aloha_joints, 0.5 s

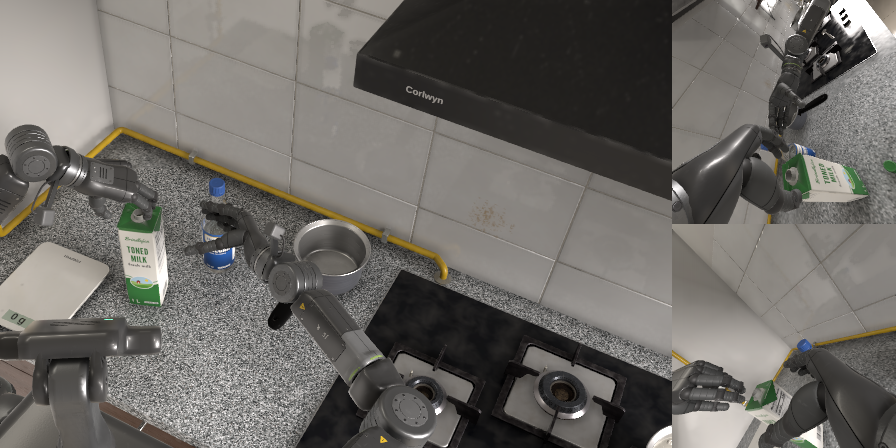R joints 77 14 -77 79 -77 16 -125, 527 193 247, -30 94 -17, 95 31 0, 96, tips 15 -10 124, 21 103 125, 4 104 126, -13 105 122, -28 103 103. L joints 60 59 -21 106 87 -87 -29, 474 311 272, 32 7 -94, -51 85 -11, 54, tips 15 -12 125, 23 -82 126, 6 -81 126, -10 -40 66, -21 -39 60. Torso joints 317. Camera -335 -406 1330, 66 26 -71, 44 -89 8
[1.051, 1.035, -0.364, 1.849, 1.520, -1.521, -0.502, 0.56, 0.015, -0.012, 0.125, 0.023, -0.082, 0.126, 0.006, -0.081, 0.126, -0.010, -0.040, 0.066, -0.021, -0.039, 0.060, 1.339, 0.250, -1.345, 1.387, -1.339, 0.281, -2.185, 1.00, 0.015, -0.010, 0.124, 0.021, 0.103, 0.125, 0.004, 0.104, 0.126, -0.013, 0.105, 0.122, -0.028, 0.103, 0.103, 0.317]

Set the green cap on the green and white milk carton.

[0.713, 1.212, -0.316, 2.201, 1.305, -1.286, 0.036, 0.35, 0.015, -0.023, 0.124, 0.023, -0.070, 0.125, 0.006, -0.071, 0.125, -0.010, -0.041, 0.066, -0.021, -0.039, 0.060, 1.334, 0.247, -1.340, 1.382, -1.335, 0.285, -2.193, 1.00, 0.015, -0.010, 0.124, 0.021, 0.104, 0.125, 0.004, 0.104, 0.125, -0.013, 0.105, 0.122, -0.028, 0.104, 0.103, 0.318]
